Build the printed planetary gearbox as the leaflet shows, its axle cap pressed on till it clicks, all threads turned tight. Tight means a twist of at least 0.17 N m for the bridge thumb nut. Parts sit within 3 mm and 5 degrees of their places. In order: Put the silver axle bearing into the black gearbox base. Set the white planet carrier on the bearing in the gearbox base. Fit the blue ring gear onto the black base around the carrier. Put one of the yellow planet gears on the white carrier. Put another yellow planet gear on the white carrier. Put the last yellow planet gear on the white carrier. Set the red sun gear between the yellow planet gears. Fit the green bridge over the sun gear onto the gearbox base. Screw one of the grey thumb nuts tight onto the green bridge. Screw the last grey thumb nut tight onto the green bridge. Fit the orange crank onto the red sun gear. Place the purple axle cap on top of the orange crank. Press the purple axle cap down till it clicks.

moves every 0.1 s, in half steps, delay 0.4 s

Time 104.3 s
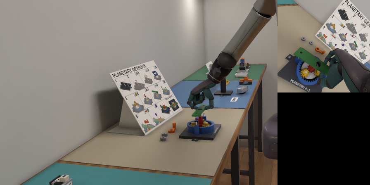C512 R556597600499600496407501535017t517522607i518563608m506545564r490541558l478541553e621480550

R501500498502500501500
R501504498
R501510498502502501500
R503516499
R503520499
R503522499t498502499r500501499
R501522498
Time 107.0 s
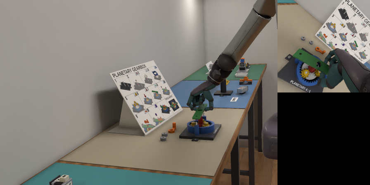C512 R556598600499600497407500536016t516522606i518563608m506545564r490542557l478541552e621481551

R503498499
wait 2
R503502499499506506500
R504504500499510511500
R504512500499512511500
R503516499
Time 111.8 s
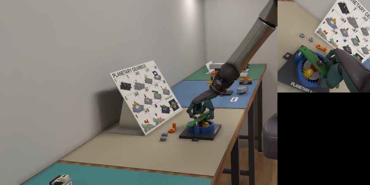C512 R556607601494600497409496542026t515518607i517575608m506543571r490540563l478540557e630489562

hold
hold
R503498499t499496506i499506509
R504496500t500491514i499515518
R506494501t499485516
R506492501t500489510
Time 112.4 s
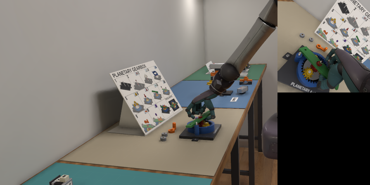C512 R556607601494600497409496542030t516516607i516578608m506544575r490540566l479539560e630489562

R506496501t498493504i501503501
R511498501t497490500
R513496501t497488499
R513494501t499484498
R513492500t498482498
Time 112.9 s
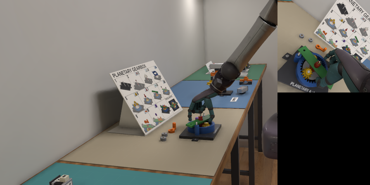C512 R556606601494600496409496541045t516509624i515594626m506544575r490540566l479539560e629487560

R513490500t497481498
R512488497t496487498
R505484498t499502501
R502478496t500506501
R502470496500502500500
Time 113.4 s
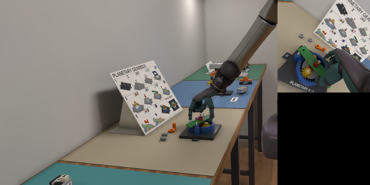C512 R558605601494600496409496542055t517499624i515595626m506544575r490540566l479539560e630486558

R499464493501510498500
R494460489502522496500t500501500
R490464482502534495500
R488470479503542493500
R487480475501546492500
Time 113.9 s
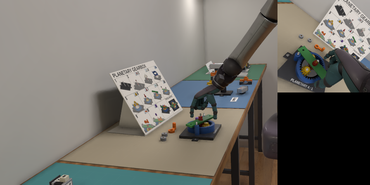C512 R559601601494600497409496542056t515498624i515595626m506544575r490540566l479539560e628483554

R487484475501546492500
R487486476502542495500
R488484479502534495500
R491488485
R497492492501510498500
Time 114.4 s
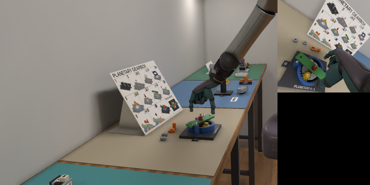C512 R557595598497600499422499563055t515499624i515595626m506544575r490540566l479539560e618476540

hold
hold
hold
R501500498
hold
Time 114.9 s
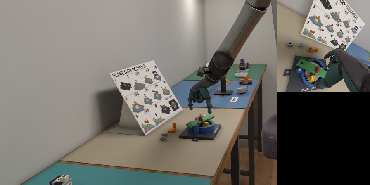C512 R555593594500600500435500576055t515499624i515595626m506544575r490540566l479539560e608473530

Rt500498500i502503500m499501511
Rt500494500i505507499m498514534
Rt500491499i506510499m499537546
Rt500492499i506507499m501557537
Rt500495499i504504499m502543516
Rm501525502
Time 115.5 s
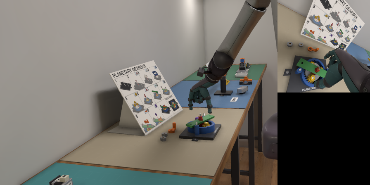C512 R555593594500600500435500576060t515496624i518598626m505545589r490540566l479539560e608473530

Rm500511499
hold
hold
Rt500515501i500485501m500488500
Rt500516501i500483501m500488500
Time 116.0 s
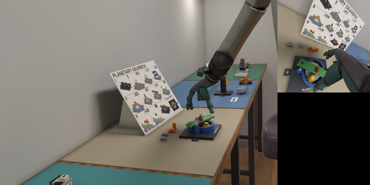C512 R555593594500600500435500576096t515488623i524605624m506603625r490540566l479539560e608473530

Rt500514501i500486501m500488500
Rt500512500i500487500m500488500
Rt500513500i500487500m500488500
Rt500512500i500489500m500488500
Rt500509500i500495500m500489500
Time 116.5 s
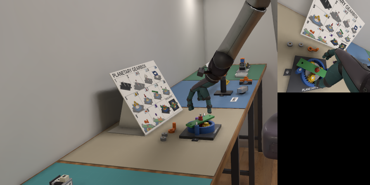C512 R555593594500600500435500576073t515503624i524589625m506594625r490540566l479539560e608473530

Rt500502500i500497500m500495500
Rt500502500m500496500
Rt500502500i500497500l500500499
Rt500502500i500499500
Rt500501500
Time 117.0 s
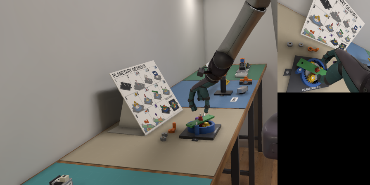C512 R555593594500600500435500576043t515518625i524576625m506576625r490540566l479539560e608473530

R503504499
R507510499504498502500
R510512502505496504500
R516516503508494506500
R515514505511492509500
R515516505513490510500
R512514508514490513500
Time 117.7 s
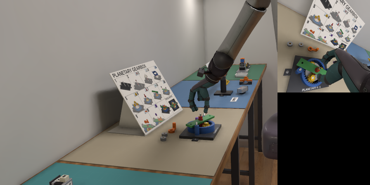C512 R555594594500600501435499576040t515519625i524574625m506575625r490540566l479539559e612474534

R507522508513490510500
R504532506509494509500
R500534504
R501532503
R500520500
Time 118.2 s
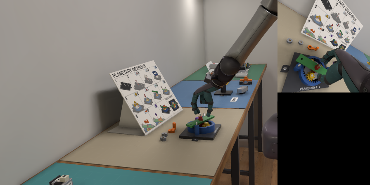C512 R558598596494600508431490572040t515519625i524574625m506575625r490540566l479539559e632481549

hold
hold
hold
R500500500
Re505504504
